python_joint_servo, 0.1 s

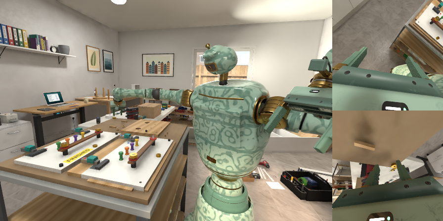R joints 115 88 -101 70 93 -107 -61, 379 -776 84, -12 -51 -85, 98 -22 0, 46. L joints 149 100 -89 134 146 -115 55, 369 372 254, 54 -22 -81, -38 -92 -1, 110. Torso joints 227. Base. Camera 809 489 376, -57 -80 -20, -81 58 2
right.servo_j([2.004, 1.544, -1.758, 1.229, 1.615, -1.869, -1.067])
right.gripper.move(0.046)
left.servo_j([2.603, 1.749, -1.549, 2.342, 2.549, -2.002, 0.965])
left.gripper.move(0.110)
torso.move(0.227)
base.move(0.000, 0.000, 0.000)

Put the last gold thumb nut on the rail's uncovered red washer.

right.servo_j([2.013, 1.475, -1.859, 0.976, 1.501, -1.595, -1.343])
left.servo_j([2.599, 1.753, -1.558, 2.345, 2.537, -1.993, 0.958])
torso.move(0.229)
